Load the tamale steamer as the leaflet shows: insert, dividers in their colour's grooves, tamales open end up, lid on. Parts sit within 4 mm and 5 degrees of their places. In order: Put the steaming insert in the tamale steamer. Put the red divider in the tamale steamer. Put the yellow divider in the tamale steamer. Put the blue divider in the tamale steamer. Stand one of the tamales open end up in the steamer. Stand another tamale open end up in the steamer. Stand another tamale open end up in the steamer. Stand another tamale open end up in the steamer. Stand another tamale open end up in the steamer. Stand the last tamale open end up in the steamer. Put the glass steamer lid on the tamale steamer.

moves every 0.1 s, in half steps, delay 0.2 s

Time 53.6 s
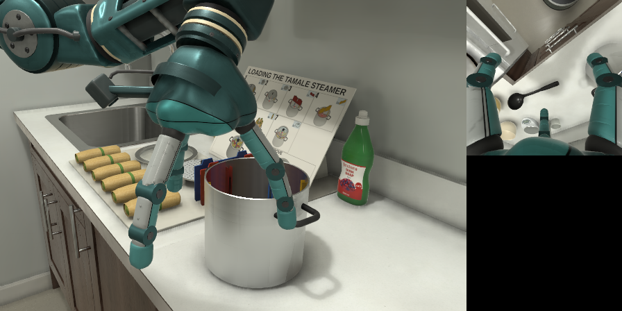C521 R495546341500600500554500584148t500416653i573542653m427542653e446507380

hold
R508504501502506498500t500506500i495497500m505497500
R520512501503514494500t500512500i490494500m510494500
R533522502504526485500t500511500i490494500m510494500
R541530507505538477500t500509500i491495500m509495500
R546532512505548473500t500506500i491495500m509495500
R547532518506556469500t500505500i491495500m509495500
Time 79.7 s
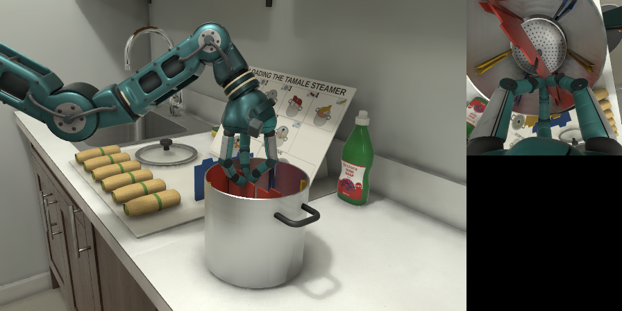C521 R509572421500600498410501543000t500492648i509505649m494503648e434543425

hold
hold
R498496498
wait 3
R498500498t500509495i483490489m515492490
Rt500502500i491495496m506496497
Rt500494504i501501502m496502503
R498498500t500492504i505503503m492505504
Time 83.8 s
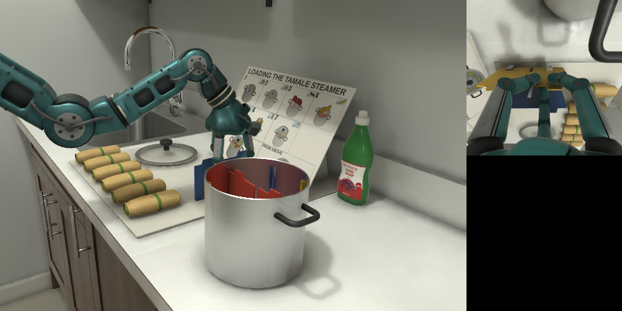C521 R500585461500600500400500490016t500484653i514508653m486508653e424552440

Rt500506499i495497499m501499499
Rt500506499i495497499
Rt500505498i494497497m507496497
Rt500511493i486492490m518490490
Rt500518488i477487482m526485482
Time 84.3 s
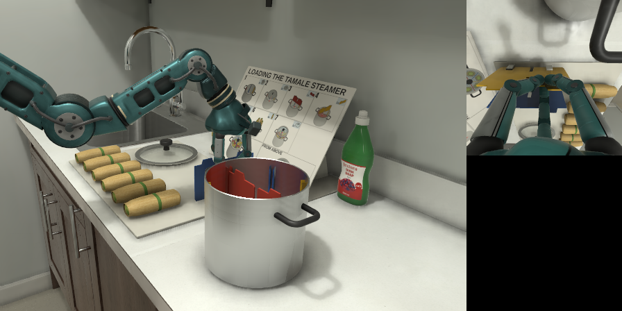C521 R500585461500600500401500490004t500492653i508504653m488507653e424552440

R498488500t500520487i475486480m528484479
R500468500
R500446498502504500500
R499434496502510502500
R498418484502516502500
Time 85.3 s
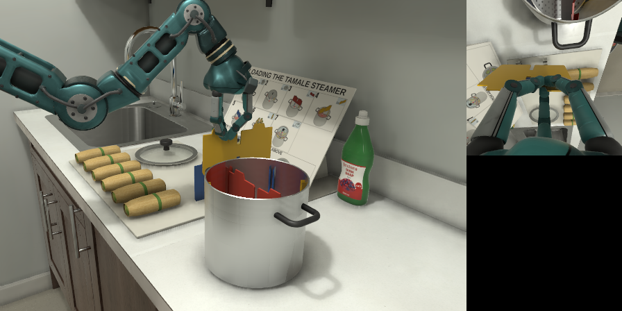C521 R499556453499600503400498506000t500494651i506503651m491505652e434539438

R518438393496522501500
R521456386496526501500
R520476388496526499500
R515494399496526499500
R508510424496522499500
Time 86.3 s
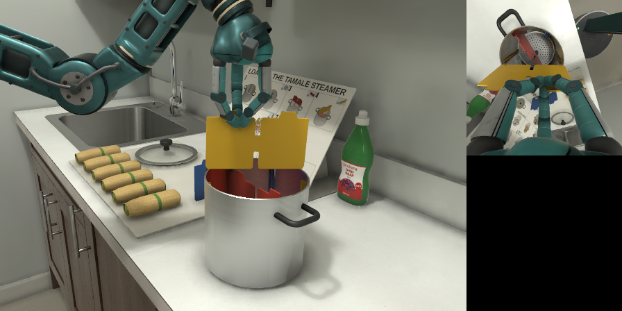C521 R505542411500600500409500541000t500494651i506503651m491505652e441530419

hold
hold
hold
hold
hold
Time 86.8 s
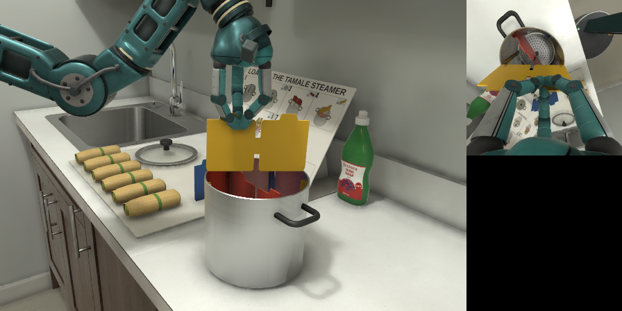C521 R505542412500600500409500541000t500494651i506503651m491505652e441530419

R500500502
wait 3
R500514500504500497500
R500530498506500497500
R499536496506500497500
R498534498
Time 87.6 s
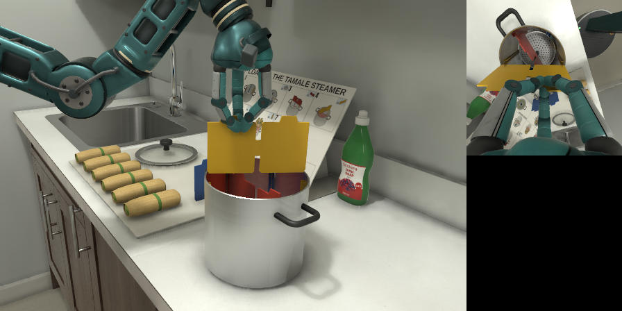C521 R505545412501600502409500541000t500494651i506503651m491505652e440533418

R498534500
R500536502
R500548502
R500562500
R498568498
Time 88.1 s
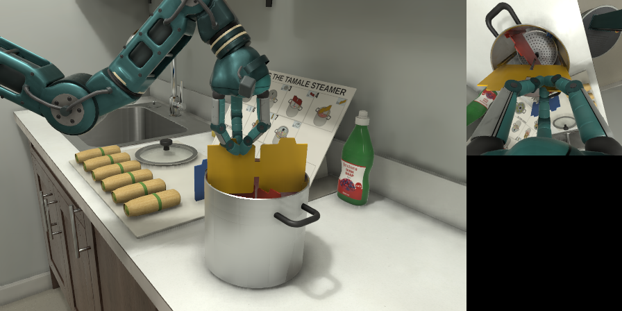C521 R505556412502600503409501541000t500494651i506503651m491505652e436540418

R500564498
R500552500
R498536500
R498520500
hold
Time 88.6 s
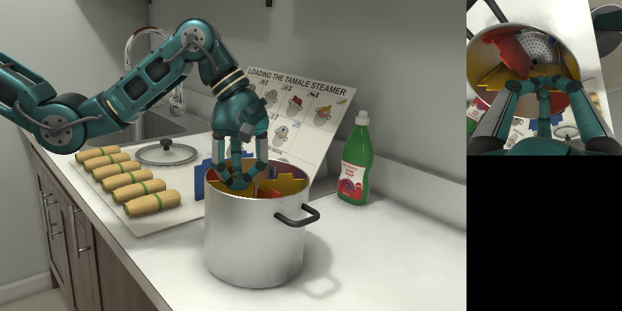C521 R505571412502600503409500541000t500494651i506503651m491505652e431547418

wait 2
R500500500t500516489i479488483m524486482
Rt500506495i490494492m513492491
Rt500495500i503502499m500500498
R500496500t500491501i508505501m495503500
R500492500t500491502i509505502m495503500
R498484500t500493501i509505502m496503500
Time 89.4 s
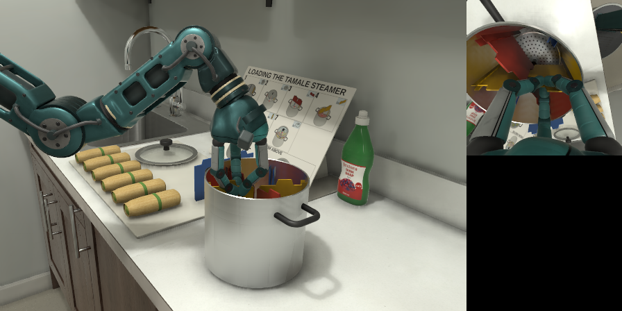C521 R505572412502600503409501541003t500491651i507504650m489506652e431548418

R498462502500502500500t500498500i503502501m498501500
R499440510498504502500
R492442547499514508500i499499500m501500500
R484460591500526512500
R475480618499528510500
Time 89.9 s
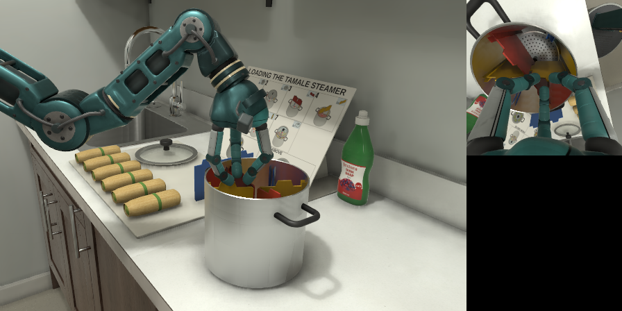C521 R505562413501600502410500544018t500483652i515509653m485509652e435542421

R471496629499526504500
R467508631498526502500
R467514629498526500500
R468518627498526498500
R468524625498524498500
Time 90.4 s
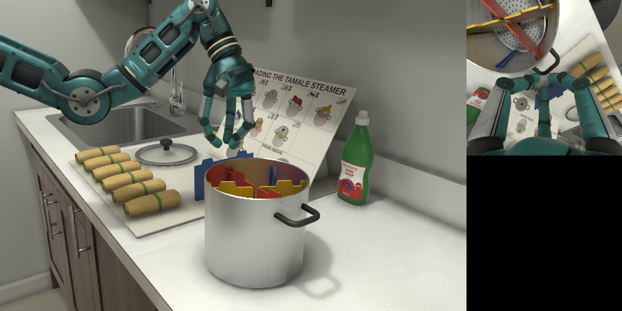C521 R497560446496600502424495565017t500483652i514508652m486508652e433538442

R471532615497524496500
R476538594497524496500
R485540556497518496500
R495538521
R498524502500502500500
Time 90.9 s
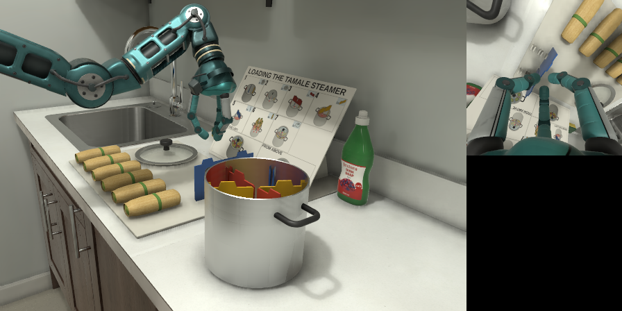C521 R490568475499600500440500580017t500483652i514508652m486508652e427536458

hold
R500500500
hold
R500504500
R504516497
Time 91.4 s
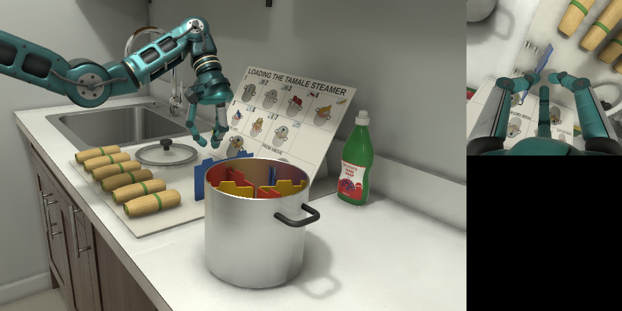C521 R490572476500600500442500581017t500483652i514508652m486508652e427537458

R505532495
R505542493
R505544495
R502538500
R500530500
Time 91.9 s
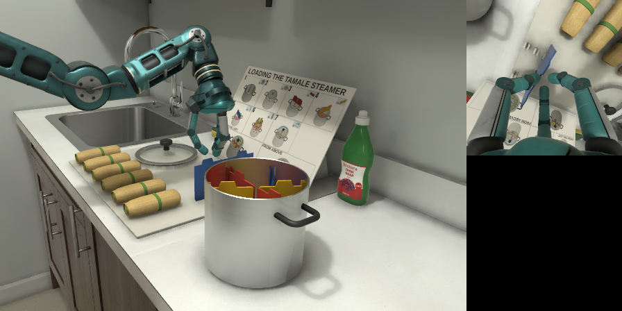C521 R491580475500600500442500581017t500483652i514508652m486508652e426539457

R500518500
hold
hold
hold
R498500500t500504500i496498500m504498500
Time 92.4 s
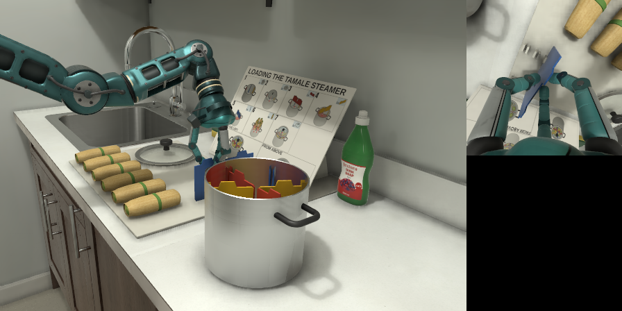C521 R491585475500600500442500581017t500483652i514508652m486508652e425540457

hold
Rt500504500i496497500
Rt500504500i495497500m504498500
Rt500504500m504498500
Rt500499500i495497500m504498500
Rt500499500i494497499m499500500
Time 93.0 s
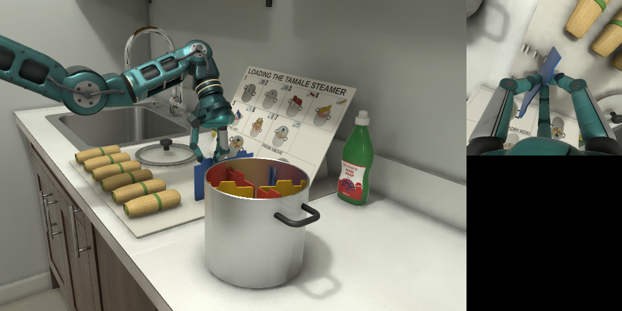C521 R491585475500600500442500581007t500488652i510506653m490506652e425540457

Rt500509495i489494493m509495494
Rt500518491i481489486m519489487
Rt500523487i476486479m525485481
R500488500
R500468500
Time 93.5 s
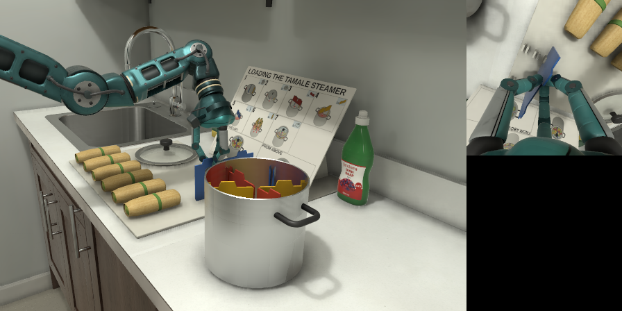C521 R491585475500600500442500581000t500489652i506503652m494504651e425540457

R501446496500498500500i477487481
R503430490500494500500
R510416472500490502500
R519404447500486502500
R524402424501484504500
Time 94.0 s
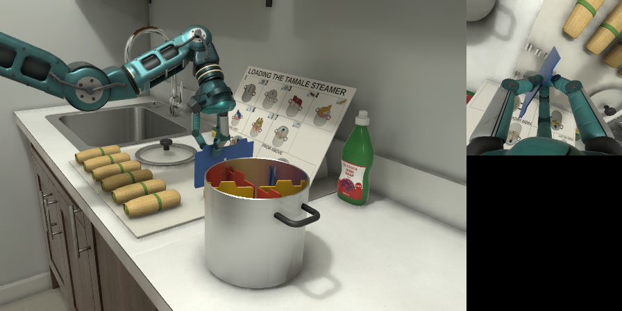C521 R492573474500600500439500580000t500490652i505503652m494503651e428536456

R527406412501482504500
R528414406500482502500
R527422400500480500500
R528434391500480500500
R529446385500480500500
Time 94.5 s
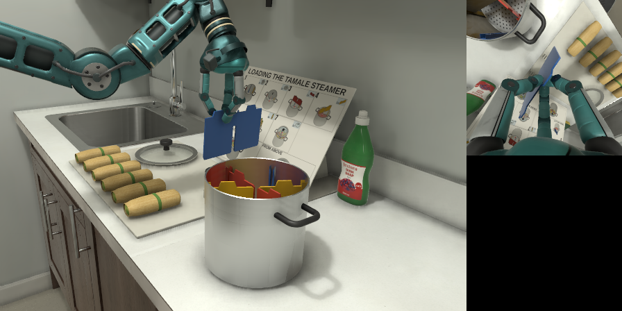C521 R498548452498600500428498569000t500490652i505503652m494503651e438528444

R530462379500478498500
R530476377500478498500
R525492384500478498500
R521506396501476496500
R512518424501480496500
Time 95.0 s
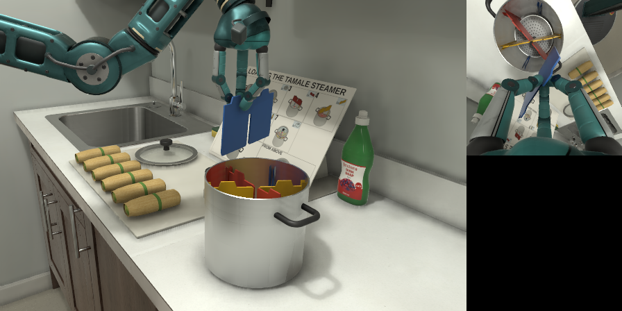C521 R506537420498600499415499553000t500490652i505503652m494503651e444523424

R506528457500486498500t500521487i478487482
R502526486500492498500
R500514498
hold
hold
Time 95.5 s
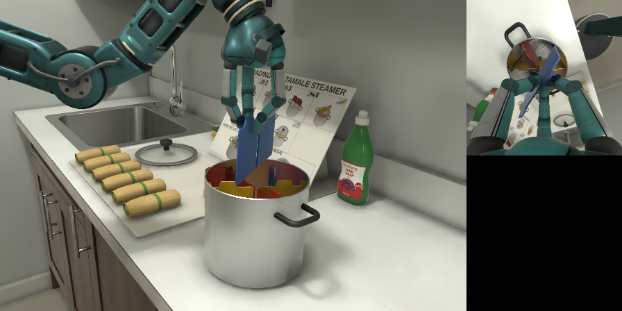C521 R509542406500600500409500541000t500490652i505503652m494503651e442527416

hold
R500514498502502498500
R498530498501504496500
R498536500501502496500
R500534502
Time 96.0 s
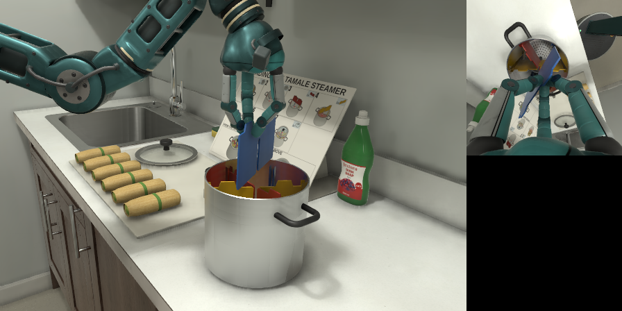C521 R509546406502600501409501542000t500490652i505503652m494503651e441530415

R500534500
R498536498
R500546498
R500560500
R500568500
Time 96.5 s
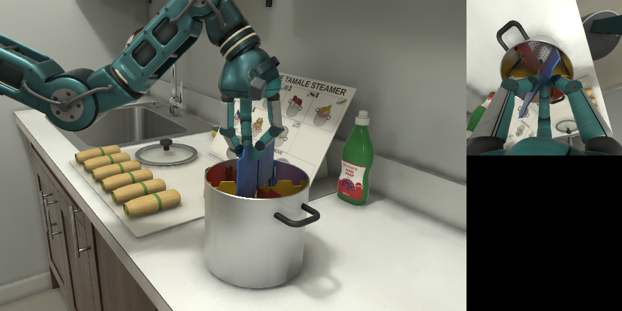C521 R509556406503600501409502542000t500490652i505503652m494503651e438537415

R500566500
R498554500t500522487i478488483
R498538500
R500518500
hold
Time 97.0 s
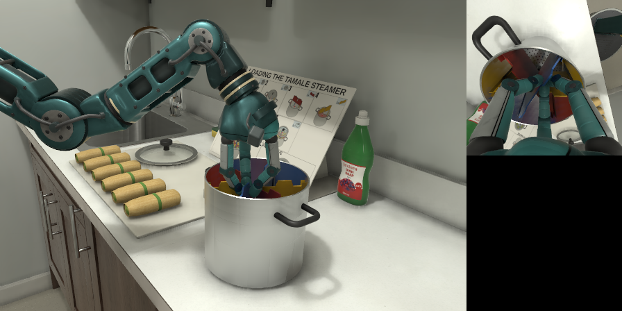C521 R509571406502600501409502542000t500490652i505503652m494503651e433545416

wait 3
R500500500t500517490i483491488m517490487
R500502500t500506497i494497496m506496496
Rt500499500i501500500m499500500
R500498500t500499500
R500492500t500499500i501501500m499501500
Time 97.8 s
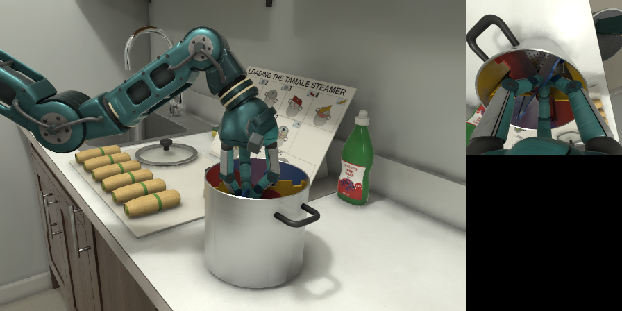C521 R509572406503600501409502542001t500489652i506504652m493504651e433545416

R500484500t500499499i502501499m498501499
R500462500t500495500i506504500m495503500
R496442503504504497500t500488500i514508500m488507501
R474440514513516490500t500483500i517510500m484509501
R451452527524528483500t500485500i516509500m485509501
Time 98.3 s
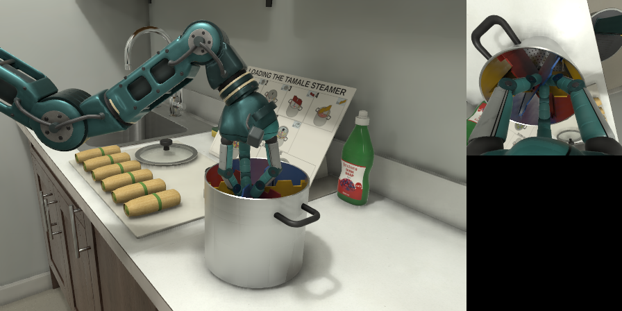C521 R509566406503600501410502543011t500484652i511506652m489506651e435542416

R429472542530532480500t500492500i510506501
R418488551532532482500
R413504556532532484500
R413516558530530484500
R413530560530530486500
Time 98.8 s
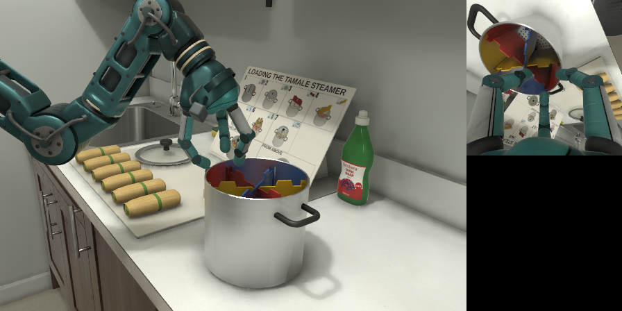C521 R494557416523595521424504565048t500468653i528516653m473516652e424556417

R415540560532530486500
R421550559533528488500
R425556558533528488500
R427560556533528490500
R426562554533528492500
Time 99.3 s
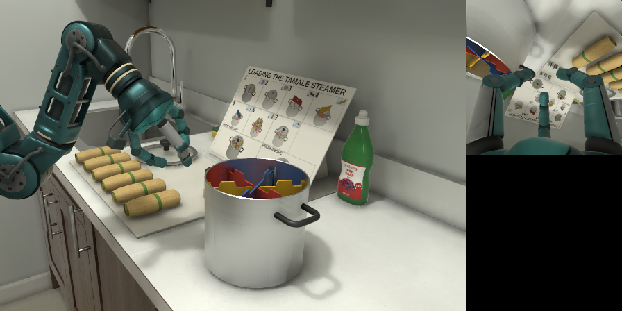C521 R472566432544582537445492583048t500468653i528516653m473516652e397574423

R428562550533528492500
R431560545533528494500
R436552535533526494500
R445546523530522496500
R465540511520514497500
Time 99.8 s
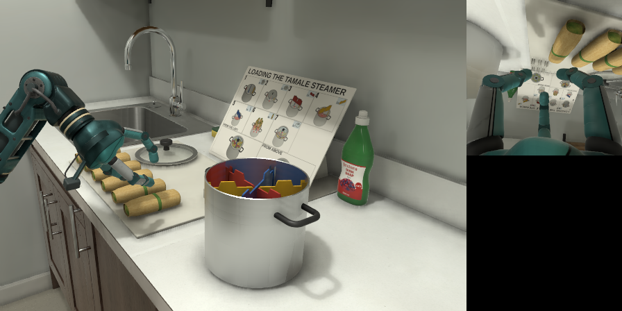C521 R454582446562564545466470589048t500468653i528516653m473516652e361582418

R486536504510506499500
R498522500
hold
hold
hold
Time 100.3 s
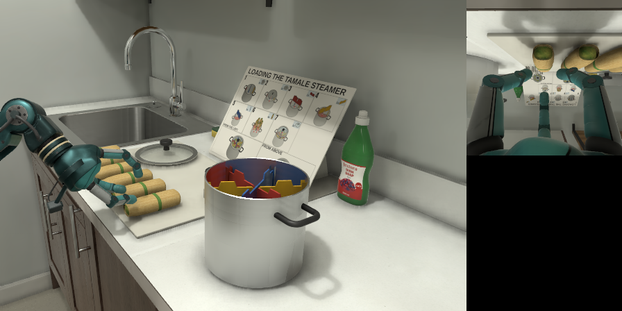C521 R448590448567557547474459587048t500468653i528516653m473516652e351581414

R498516500
R500530498
R500538498
R500538500
R498536500
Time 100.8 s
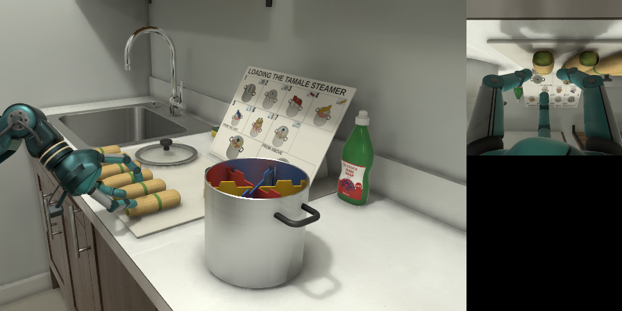C521 R448594448567557547473459587048t500468653i528516653m473516652e348581413

R498528500
R500516500
hold
R500504500500500502500
hold
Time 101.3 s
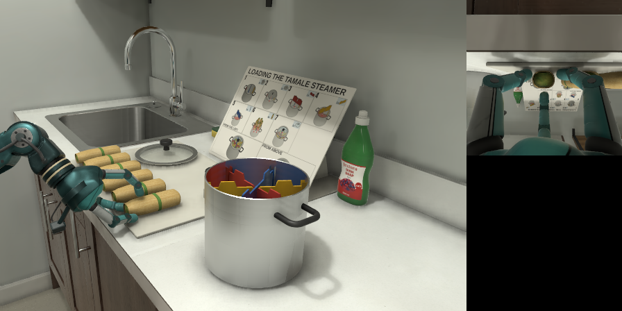C521 R447601448567557547473459587048t500468652i528516653m473516652e346580412

hold
Rt500502500i497498499m502499500
Rt500504500i495497500m504498500
Rt500504500
Rt500504500i496498500m504498500
R500500500t500504500i496497500m504498500
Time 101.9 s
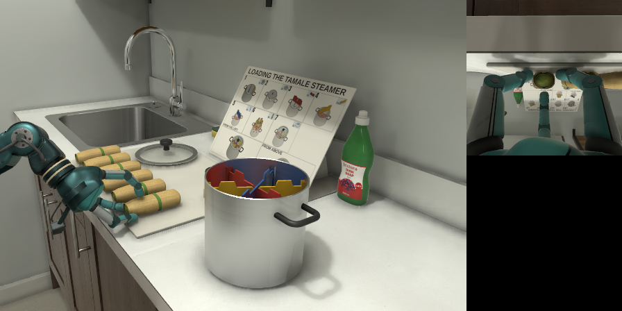C521 R447601448567557547474459587041t500472652i525514652m475515652e346580412

Rt500499500i495497500m504498500
Ri500500499m504498500
Rt500501500i498499499m501500500
Rt500506499i493496497m505497498
Rt500510497i488493495m509494495
R500498500i488493495
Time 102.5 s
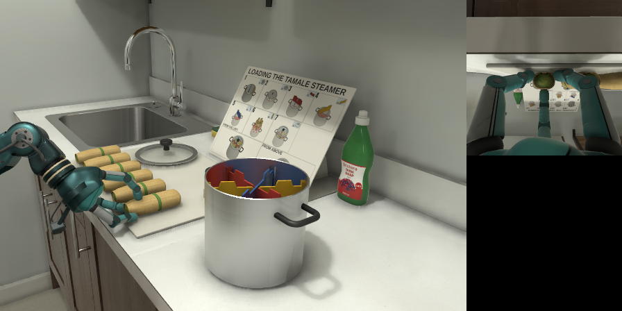C521 R447601448567558547474459587035t500474652i522513653m479512653e346580412

R502484502m510494495
R504472503t500509497i489493495m509495496
R509460507i488493495m507496498
R511454509i489492495m504497499
R511458509i490493495m501499500
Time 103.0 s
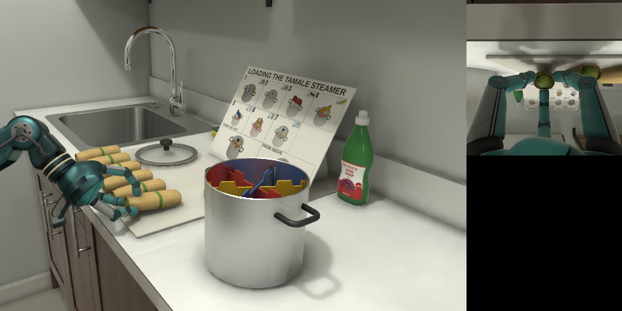C521 R448596449567558547474459587028t500476652i521512652m484509650e349581413

R509470507i490493496
R504484503t500509496i489492494m502498498
Rt500510496i488490494m504497498
R500498500t500511495i487490493m506496497
Ri487489493m505496497
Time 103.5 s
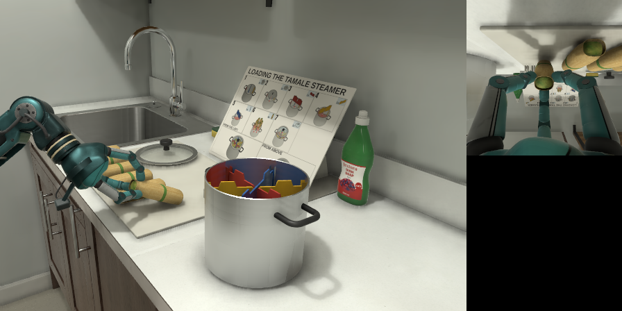C521 R450590450567558547474459587027t500476652i520511652m485509650e355582415

Ri487489493m505496498
Ri487489493m504497498
Ri488488493m504497498
R502500498i488488493m504496498
Ri488488493m504496498
Ri488488493m504496498
Rt501511495i488488493m504497498
Ri488487493m504497498
R504494503497500504500t501516492i482483488m510493494
R511486507490500513500t501518491i480482487m512491493
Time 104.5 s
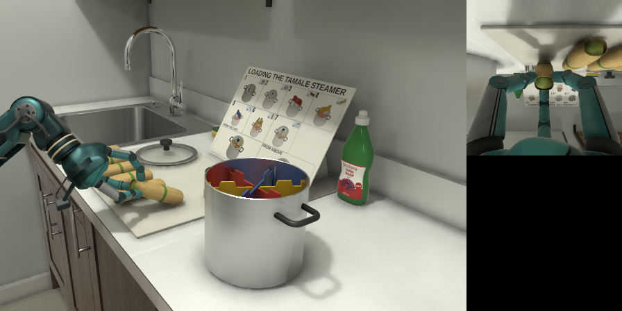C521 R451589450567558547474459587026t500477651i520511652m485509650e355582416

R517478510482496518500t501518491i480482486m512491493
R524472511476490519500t501518491i480482486m512492493
R530470512468478518500t501518491i480482486m511492493
R538468509460466515500t501518491i480482487m511492494
R547466506457458512500t501518491i480481487m511492494
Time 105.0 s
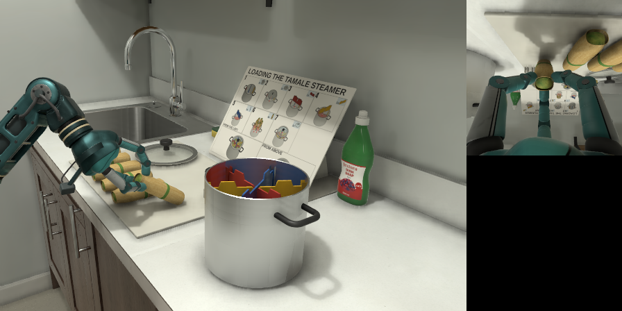C521 R454585452556572541474469591025t500477651i519511651m485508650e375581425

R557464503455454514500t501519491i480481486m511492494
R563460504458454516500t501519491i480481486m511492494
R569456505460456517500t501519491i480481486m511492494
R571446503464458517500t501519491i480481486m510492494
R573430502472460514500t501519491i480481486m510493494
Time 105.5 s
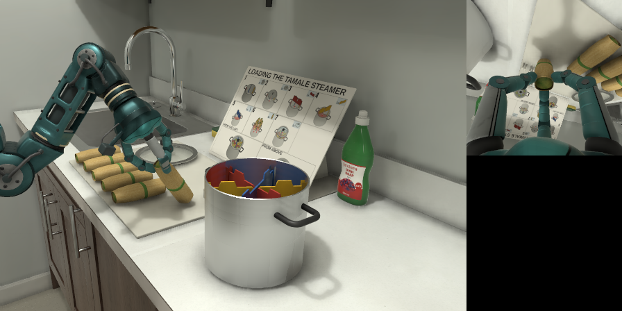C521 R468576453530592525441497581025t500477651i519511651m485508650e403570436

R572416499481464509500i480481486m510493494
R572402493488468504500t501519490i480480486m510493494
R568396479496474501500t501519491i480480486m510493495
R564394463502478498500t501519491i480480486m509493495
R561404440502484498500t501519491i480480486m509493495
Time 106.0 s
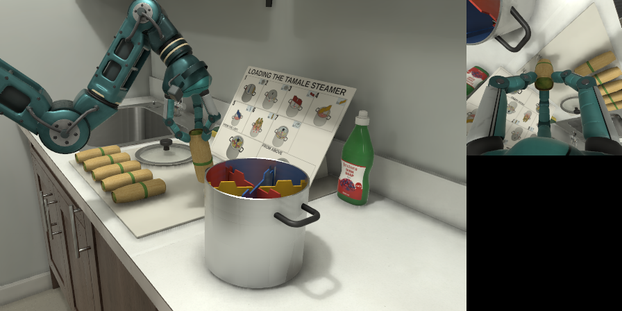C521 R488555452514598513417505556025t500477651i519511651m485509650e427548440

R557420414500488498500t501519491i480480486m509493495
R553438394498492500500t501519490i480480486m509493495
R549454383495496505500t501519490i480480485m509493495
R546470377493496507500t501519490i480479485m509493495
R544480375491496507500t501519491i480479486m508493496
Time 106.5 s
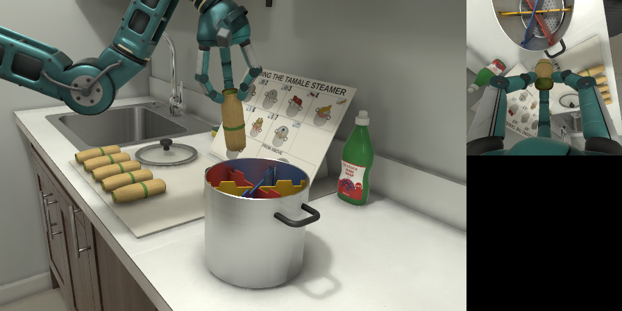C521 R503534431511598513411504545025t500478651i519511651m485509650e442528425

R541492382489498508500t501518491i480479485m508493495
R537506394489498509500t501519491i480479485m508494495
R526522424491498509500t501519491i480479486m508494496
R513534462495498505500t501519491i480479485m508494496
R505530489t501518491i480479485m508494496
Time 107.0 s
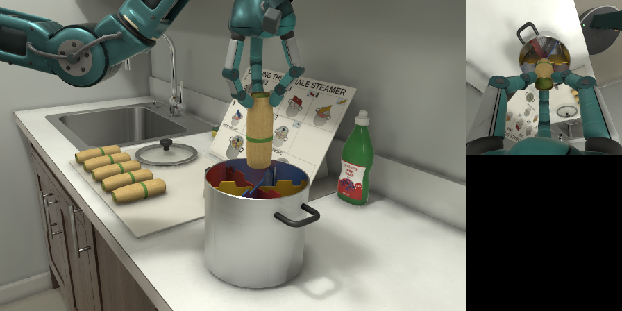C521 R514531400501600505409499542025t500478651i519511651m485509650e446514409

R500516500t501519491i480479485m508494496
Rt501519491i480478485m507494496
Rt501519490i480478485m507494496
Rt501519491i480478485m507494496
Rt501519491i481478485m507494496
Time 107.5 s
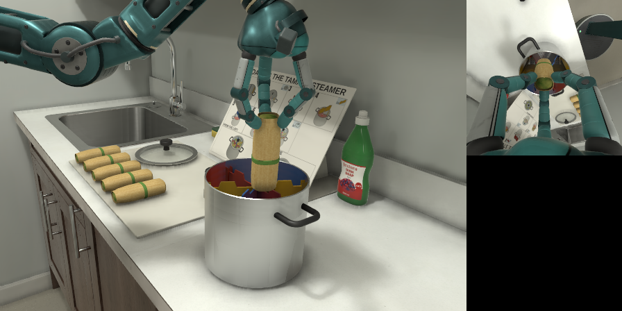C521 R515536397500600503409499541025t500478651i519511651m485509650e445516409

Rt501519491i481478485m507494497
Rt501519491i481478485m507494497
Rt501519491i480478485m506494497
R498498500t501519490i480478485m507494496
Rt501519490i480478485m506494496
